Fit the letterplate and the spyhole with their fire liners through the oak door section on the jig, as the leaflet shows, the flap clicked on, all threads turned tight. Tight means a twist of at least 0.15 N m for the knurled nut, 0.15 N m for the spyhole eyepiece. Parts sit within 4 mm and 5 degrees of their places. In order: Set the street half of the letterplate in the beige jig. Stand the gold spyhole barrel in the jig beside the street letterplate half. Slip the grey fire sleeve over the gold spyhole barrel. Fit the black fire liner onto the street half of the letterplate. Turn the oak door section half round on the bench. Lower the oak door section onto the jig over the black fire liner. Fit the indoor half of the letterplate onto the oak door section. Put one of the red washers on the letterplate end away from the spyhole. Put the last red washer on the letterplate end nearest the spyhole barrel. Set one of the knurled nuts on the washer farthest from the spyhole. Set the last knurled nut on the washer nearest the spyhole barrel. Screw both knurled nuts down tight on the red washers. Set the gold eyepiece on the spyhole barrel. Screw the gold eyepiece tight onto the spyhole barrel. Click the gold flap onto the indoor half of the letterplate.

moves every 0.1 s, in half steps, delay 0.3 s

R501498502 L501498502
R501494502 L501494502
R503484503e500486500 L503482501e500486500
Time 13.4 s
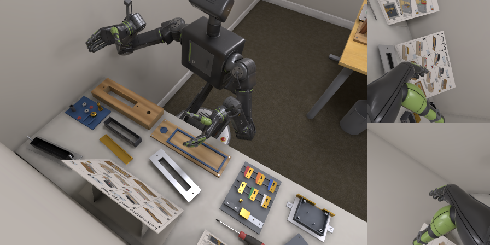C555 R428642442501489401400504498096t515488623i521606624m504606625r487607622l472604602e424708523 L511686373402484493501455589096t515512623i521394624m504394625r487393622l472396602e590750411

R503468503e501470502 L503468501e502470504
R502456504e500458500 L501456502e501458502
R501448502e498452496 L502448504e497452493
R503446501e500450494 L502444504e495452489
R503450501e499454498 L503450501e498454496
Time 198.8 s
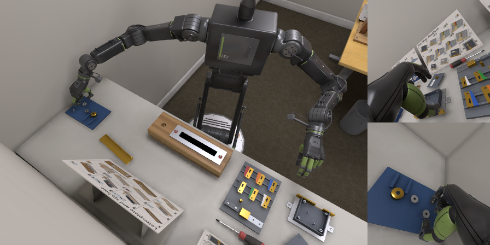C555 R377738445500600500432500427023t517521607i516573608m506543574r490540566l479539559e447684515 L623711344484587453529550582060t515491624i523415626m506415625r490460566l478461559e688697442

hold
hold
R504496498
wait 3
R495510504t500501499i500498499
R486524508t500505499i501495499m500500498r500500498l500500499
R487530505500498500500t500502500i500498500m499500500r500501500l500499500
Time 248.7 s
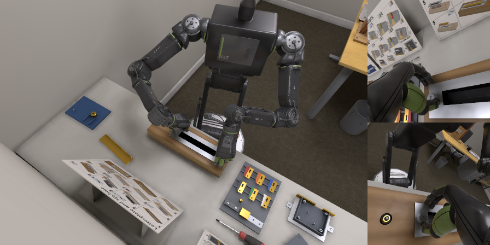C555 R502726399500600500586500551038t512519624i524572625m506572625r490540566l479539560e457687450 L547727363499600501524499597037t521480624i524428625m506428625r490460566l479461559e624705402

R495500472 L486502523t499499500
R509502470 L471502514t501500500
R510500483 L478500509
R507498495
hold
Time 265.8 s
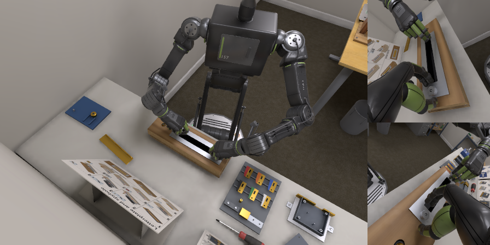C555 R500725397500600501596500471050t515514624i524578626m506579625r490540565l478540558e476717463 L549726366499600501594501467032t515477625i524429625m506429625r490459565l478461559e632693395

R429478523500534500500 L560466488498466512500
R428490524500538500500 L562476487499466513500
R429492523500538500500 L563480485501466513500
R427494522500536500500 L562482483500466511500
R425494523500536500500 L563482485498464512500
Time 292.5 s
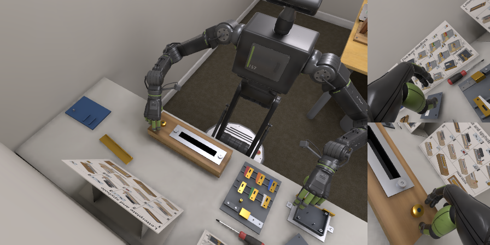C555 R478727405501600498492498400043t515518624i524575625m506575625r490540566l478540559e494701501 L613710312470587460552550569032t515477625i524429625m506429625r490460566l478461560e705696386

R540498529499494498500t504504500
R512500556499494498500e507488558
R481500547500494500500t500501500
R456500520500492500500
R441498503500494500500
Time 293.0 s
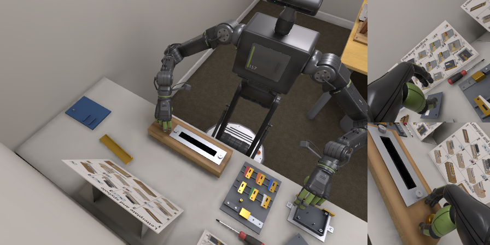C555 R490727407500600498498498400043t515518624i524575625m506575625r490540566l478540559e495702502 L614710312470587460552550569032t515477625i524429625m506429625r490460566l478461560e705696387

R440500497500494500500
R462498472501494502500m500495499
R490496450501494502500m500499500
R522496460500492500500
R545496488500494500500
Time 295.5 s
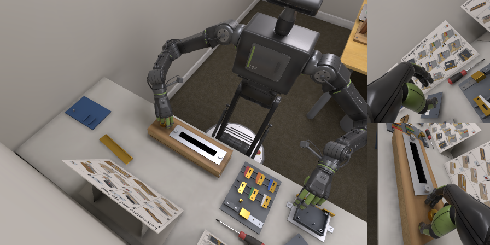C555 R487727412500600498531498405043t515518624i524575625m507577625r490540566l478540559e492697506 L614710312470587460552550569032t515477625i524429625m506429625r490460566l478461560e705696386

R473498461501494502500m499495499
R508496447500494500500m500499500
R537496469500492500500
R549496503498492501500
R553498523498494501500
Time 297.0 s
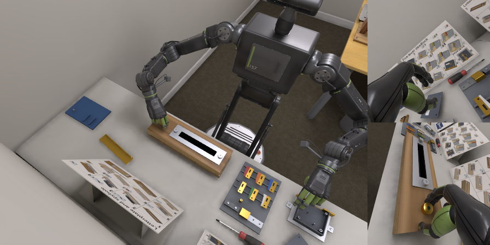C555 R479728408501600498550498413045t515518624i525579625m507576625r490540566l478540559e490697496 L614710312470587460552550569032t515477625i524429625m506429625r490460566l478461560e705696386

R548496510500494500500
R550498531500494500500
R548498536498492501500
R517498545497492499500
R478500550499494498500
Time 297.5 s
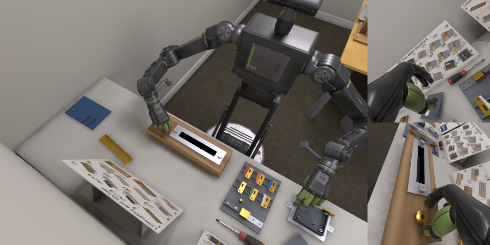C555 R485728404500600499554499416045t512516624i524575625m507575625r490540566l478540559e490698491 L614710312470587460552550569032t515477625i524429625m506429625r490460566l478461560e705696386

R456500525502494499500
R452500490502494499500
R453498470500494500500
R457498464501494502500
R489496457501494502500i499498500m499496499
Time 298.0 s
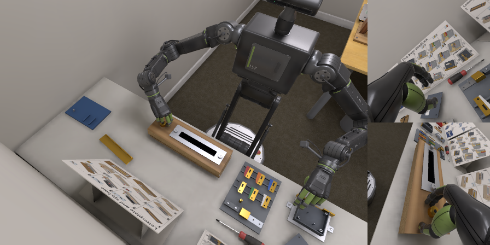C555 R484728412501600498560498420044t515518624i524575625m507578626r490540566l478540559e490696500 L614710312470587460552550569032t515477625i524429625m506429625r490460566l478461560e705696386

R524496453501494502500i499495500m500499500
R544496481498492501500i500499500
R548496517498492501500m500501500
R544498538500494500500
R543500541500494500500
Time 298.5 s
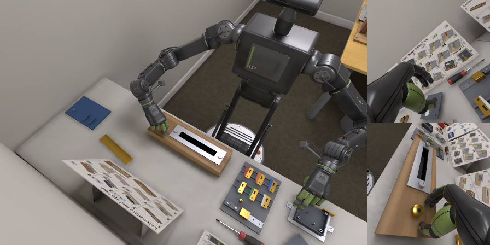C555 R482728401501600499565499424042t515518624i524575625m506575625r490540566l478540559e489697486 L613710312470587460552550569032t515477625i524429625m506429625r490460566l478461560e705696386

R531498526499496498500
R511498511
hold
hold
R479500522
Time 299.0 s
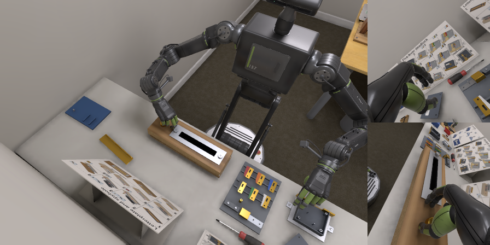C555 R491727409500600498569498427043t515518624i524575625m506575625r490540566l478540559e490698494 L614710312470587460552550569032t515477625i524429625m506429625r490460566l478461560e705696386

R458502539
R453500517
R458498483
R459496463501500502500
R463496459m499494499
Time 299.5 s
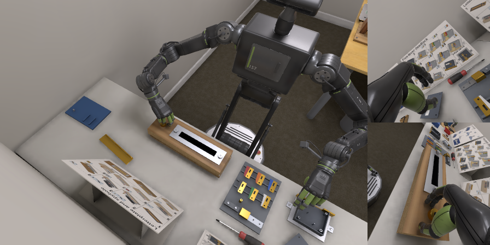C555 R485728413501600498569498427043t515518624i524575625m506576625r490540566l478540559e490696497 L614710312470587460552550569032t515477625i524429625m506429625r490460566l478461560e705696386

R494496455
R528496458i498495500m500499500
R546498490i499499500
R546498522
R543498541
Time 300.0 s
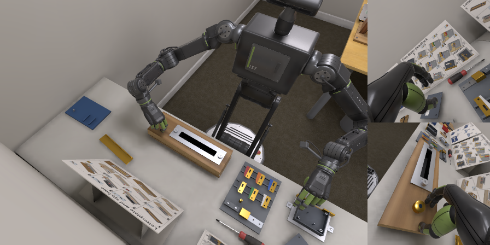C555 R480728403501600499569498428043t515518624i524576625m506575625r490540566l478540559e489696486 L614710312470587460552550569032t515477625i524429625m506429625r490460566l478461560e705696386

R537498543
R506498545t503504500
R468500544
R457500516
R458498483
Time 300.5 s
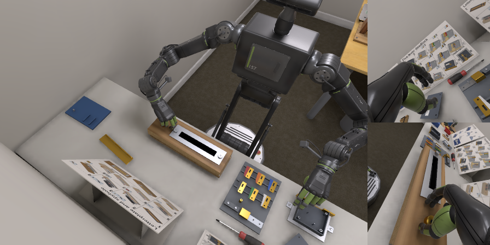C555 R490728409500600498569499428043t515517624i523575625m506575625r490540566l478540559e490698493 L614710312470587460552550569032t515477625i524429625m506429625r490460566l478461560e705696386

R457496464t499500500
R461498460
R494498455i500497500m499496499
R528496458i500495500m500499500
R546496490i500499500
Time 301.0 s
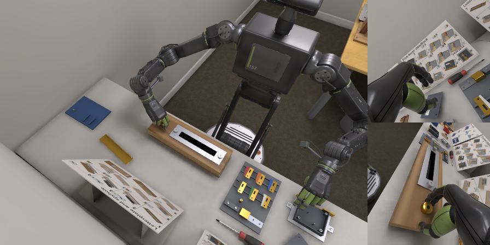C555 R479728408501600498569498428045t515518624i524580626m507577625r490540566l478540559e489696491 L614710312470587460552550569032t515477625i524429625m506429625r490460566l478461560e705696386

R546496522m500501500
R542498539
R537500543t504502500
R507500547t505504500
R469498545t502502500
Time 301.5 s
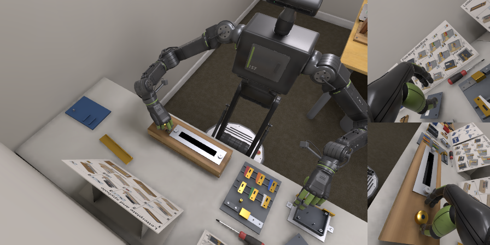C555 R486728405500600498569499428046t511515624i524575626m506575625r490540566l478540559e490698487 L614710312470587460552550569032t515477625i524429625m506429625r490460566l478461560e705696386

R456498514
R457500481t499500500
R457498464
R461498460m499494499
R494496455
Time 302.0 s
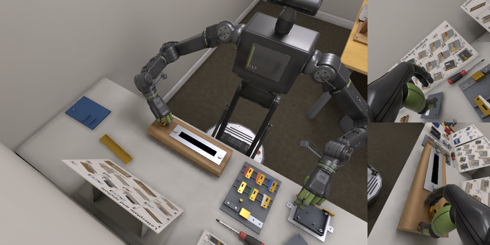C555 R484728412501600498569498428044t516518624i524575626m507579626r490540566l478540559e490696497 L614710312470587460552550569032t515477625i524429625m506429625r490460566l478461560e705696386

R530496457i499495499m500499500
R546498490i500499500
R544498523
R542498539
R537498543
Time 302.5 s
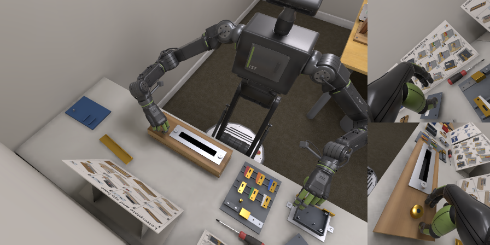C555 R482728401501600498569498428042t515518624i524575625m506575625r490540566l478540559e489697484 L613710312470587460552550569032t515477625i524429625m506429625r490460566l478461560e705696386

R507498547t504505500
R469498545t502502500
R456500514t500501500
R457500481
R457498464
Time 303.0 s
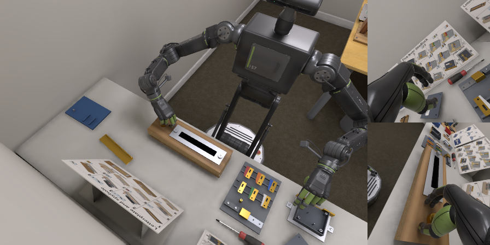C555 R488728412500600498569499428042t515518624i524576626m506575625r490540566l478540559e490697496 L614710312470587460552550569032t515477625i524429625m506429625r490460566l478461560e705696386

R461496460
R492496456m499496499
R528496458i499495499m500499500
R547498487i500499500
R546496522t500499500m500501500
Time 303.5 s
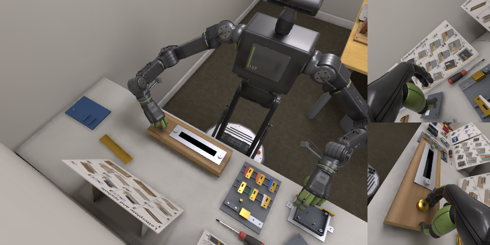C555 R478728405501600498569498428043t515518624i524578626m506576625r490540566l478540559e489696488 L614710312470587460552550569032t515477625i524429625m506429625r490460566l478461560e705696386

R543498541
R537498543t504502500
R507500547t505505500
R469500545t502502500
R456500514t500501500
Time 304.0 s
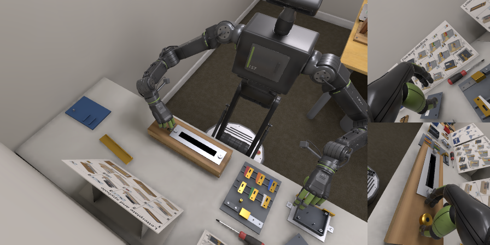C555 R489728407500600498569499428046t513515625i524576626m506576625r490540566l478540559e490698490 L614710312470587460552550569032t515477625i524429625m506429625r490460566l478461560e705696386

R457498481t499500500
R457496464m500497500
R461496460
R492496456m500495499
R528496458i498495499m500499500
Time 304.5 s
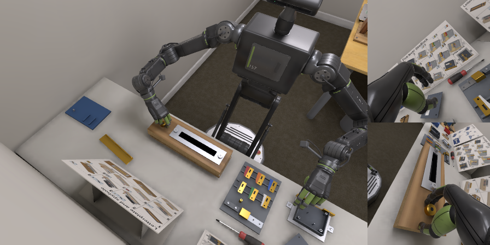C555 R482728410501600498569498428046t515518624i524577626m507581626r490540566l478540559e489696494 L614710312470587460552550569032t515477625i524429625m506429625r490460566l478461560e705696386

R547498487
R546496522m500501500
R543498541i500501500
R537500543
R506500545t505505500
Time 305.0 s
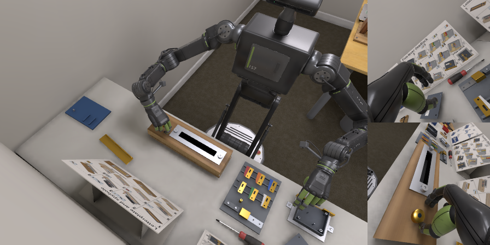C555 R484728402500600498569499428043t513517624i523575625m506575625r490540566l478540559e490698485 L614710312470587460552550569032t515477625i524429625m506429625r490460566l478461560e705696386

R468498544t502502500
R456498514t500501500
R458500483t499500500
R457498464
R461496460m499494499
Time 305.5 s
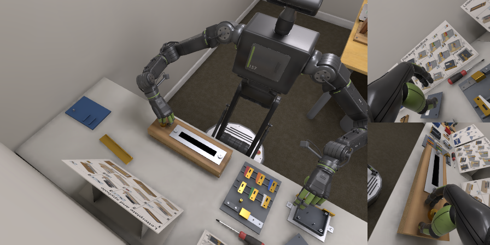C555 R485728413500600498569499428043t516518625i523576625m507576625r490540566l478540559e490697497 L614710312470587460552550569032t515477625i524429625m506429625r490460566l478461560e705696386

R492496456i499496500m499495499
R530496457i500495500m500499500
R545496488
R546496522i500499500
R543498541i500501500
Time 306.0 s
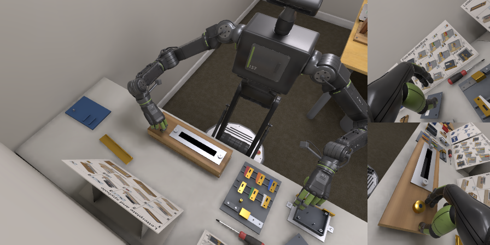C555 R480728403501600498569498428043t515518625i523576625m506575625r490540566l478540559e489697486 L613710312470587460552550569032t515477625i524429625m506429625r490460566l478461560e705696386

R537500543t504503500i500501500
R506500545t505506500
R468500544t502502500
R456498514t500501500
R458498483t499500500
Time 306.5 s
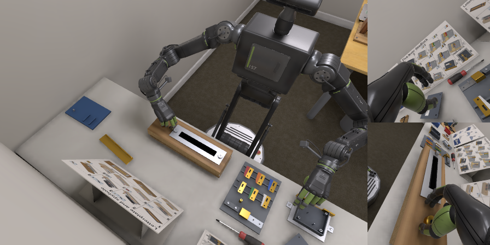C555 R490728409500600498569499428043t515517625i524576625m506575625r490540566l478540559e490698493 L614710312470587460552550569032t515477625i524429625m506429625r490460566l478461560e705696387

R457498466
R460496461m498494499
R492496456m499495499
R526496454i498494500m500499500
R529496471i499498500
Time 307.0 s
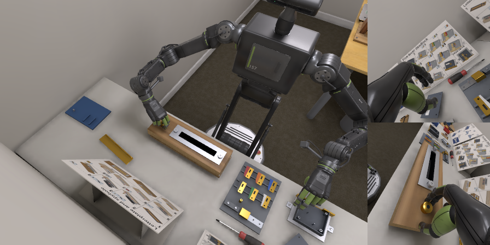C555 R480728408501600498569498428046t515518625i525581626m507577626r490540566l478540559e489697491 L614710312470587460552550569032t515477625i524429625m506429625r490460566l478461560e705696386

Rm500501500
Ri501501500
hold
R501500502
hold
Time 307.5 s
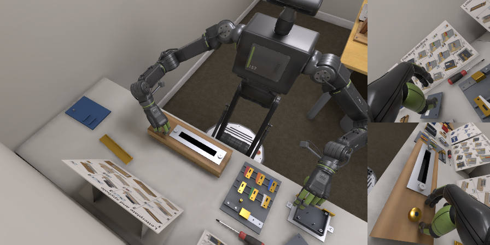C555 R482728400500600498569498428042t515518625i523575626m506575625r490540566l478540559e489698483 L614710312470587460552550569032t515477625i524429625m506429625r490460566l478461560e705696386

hold
R503500501
hold
hold
hold
R517498519
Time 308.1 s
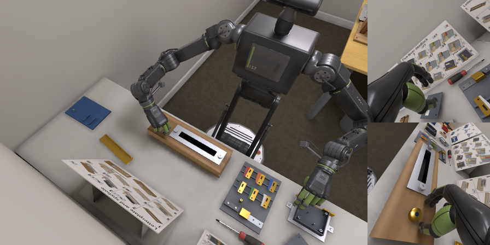C555 R482728400500600498569498428042t515518625i524575626m506576625r490540566l478540559e489698483 L614710312470587460552550569032t515477625i524429625m506429625r490460566l478461560e705696386

R534498534
R541498541
R539498542t505502500
R509498546t506505500
R469498545t502502500
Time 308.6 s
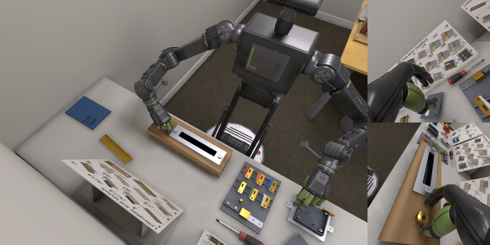C555 R486728405500600498569499428047t510514625i524575626m506576625r490540566l478540559e490698487 L613710312470587460552550569032t515477625i524429625m506429625r490460566l478461560e705696386

R454498515t500501500
R457500481t499500500
R459498463
R461496460m499494499
R492496456m500495500
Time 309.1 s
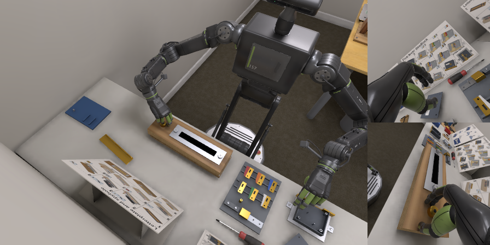C555 R484728412501600498569498428045t516518625i524575626m507580626r490540566l478540559e490696496 L614710312470587460552550569032t515477625i524429625m506429625r490460566l478461560e705696386

R528496458i498495499m500499500
R545498488i499499500
R546496522m500501500
R543498541
R540498539
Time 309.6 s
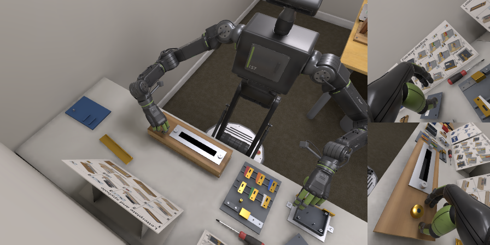C555 R482728401501600498569498428042t515518625i524575625m506575625r490540566l478540559e489697484 L613710312470587460552550569032t515477625i524429625m506429625r490460566l478461560e705696386

R513498531t504506500
R482500520t501502500
R469502498
R469500483
R483498485
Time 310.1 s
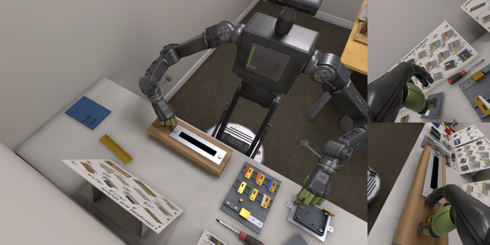C555 R489728410500600498569499428042t515518625i523576626m506575625r490540566l478540559e490698494 L614710312470587460552550569032t515477625i524429625m506429625r490460566l478461560e705696386

R496498495
Rt499499500
hold
hold
hold
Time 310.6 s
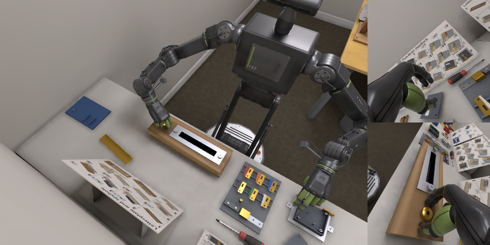C555 R484729407500600498569499428042t516518625i523576626m506575625r490540566l478540559e490698491 L614710312470587460552550569032t515477625i524429625m506429625r490460566l478461560e705696386

R499498503
R499496503
hold
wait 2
Rt500506500i500494500m500495500
hold
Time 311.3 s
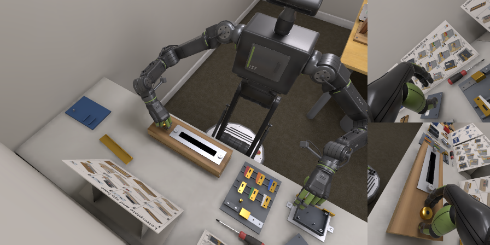C555 R484728407500600498569498428043t515518625i523576626m506575625r490540566l478540559e490697491 L614710312470587460552550569032t515477625i524429625m506429625r490460566l478461560e705696386

Rt500506500i500494500m500495500
Rt500505500i500494500m500495500
Rt500505500i500494500m500495500
Rt500505500i500494500m500495500
Rt500506500i500499500m500495500
Rt500505499i500497499m500498499
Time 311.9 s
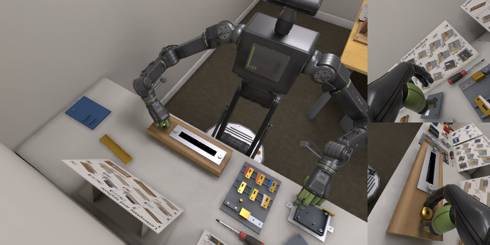C555 R484728407500600498569498428026t515526625i523566626m506567625r490540566l478540559e490697491 L614710312470587460552550569032t515477625i524429625m506429625r490460566l478461560e705696386

Rt501512497i499493498m500496498r500500498l501500498
Rt501518494i499490497m500492496r500500497
R501498502500524500500t501519494i499490497r500500497l501500497
R500500500500570500500t501519494i498488497m499490497r500500497
R501498502500600500500i498489497m499490497r500500497l501500498
R500498500498606501500t504519494r500500497l500500498e528524551
